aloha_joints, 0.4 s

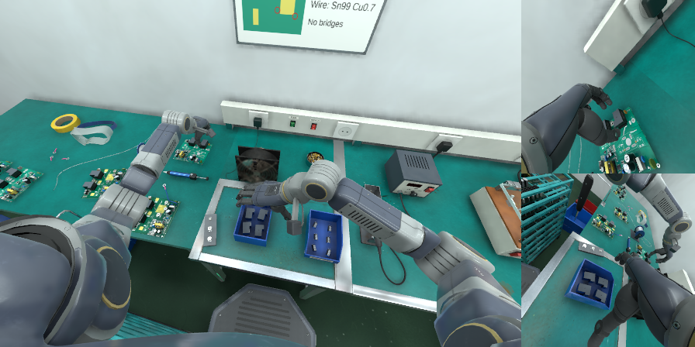R joints 31 49 -86 106 58 -68 -13, 360 45 124, 0 -1 -100, 16 99 -1, 96, tips 15 -36 106, 21 130 107, 4 131 108, -13 131 105, -31 124 84. L joints 38 52 -53 49 34 -45 -7, 686 370 63, 10 17 -98, -99 9 -8, 50, tips 15 -14 124, 23 -79 125, 6 -79 125, -10 -40 66, -21 -39 59. Torso joints 578. Base. Head 10 54. Camera 106 14 680, 58 10 -81, 17 -98 0
[0.669, 0.915, -0.919, 0.859, 0.589, -0.790, -0.124, 0.52, 0.015, -0.014, 0.124, 0.023, -0.079, 0.125, 0.006, -0.079, 0.125, -0.010, -0.040, 0.066, -0.021, -0.039, 0.059, 0.542, 0.848, -1.492, 1.849, 1.020, -1.186, -0.231, 1.00, 0.015, -0.036, 0.106, 0.021, 0.130, 0.107, 0.004, 0.131, 0.108, -0.013, 0.131, 0.105, -0.031, 0.124, 0.084, 0.578, 0.000, 0.000, 0.000, 0.176, 0.942]

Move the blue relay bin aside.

[0.670, 0.915, -0.919, 0.860, 0.589, -0.790, -0.124, 0.52, 0.015, -0.014, 0.124, 0.023, -0.079, 0.125, 0.006, -0.079, 0.125, -0.010, -0.041, 0.066, -0.022, -0.040, 0.059, 0.394, 0.860, -1.467, 1.699, 1.100, -1.130, -0.390, 1.00, 0.015, -0.036, 0.106, 0.021, 0.130, 0.108, 0.004, 0.130, 0.109, -0.013, 0.131, 0.105, -0.031, 0.125, 0.083, 0.578, 0.000, 0.000, 0.000, 0.176, 0.942]
